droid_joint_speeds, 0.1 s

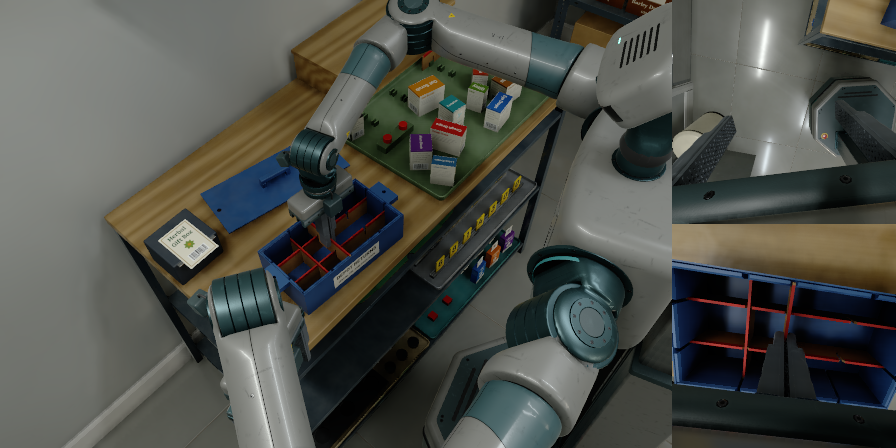R joints 96 8 -103 97 -86 78 107, 546 59 73, 0 0 -100, -34 -94 0, 2. L joints 118 82 -90 126 -70 109 -127, 391 449 271, 0 0 -100, 9 -100 0, 128. Torso joints 652. Base. Camera 116 669 1087, 34 -51 -79, -88 -47 -8

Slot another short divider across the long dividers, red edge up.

[-0.04, 0.02, -0.03, 0.00, -0.05, -0.03, -0.01, 1.00, 0.00, 0.00, 0.00, 0.00, 0.00, 0.00, 0.00, 0.00, 0.001, 0.000, 0.000, 0.00]
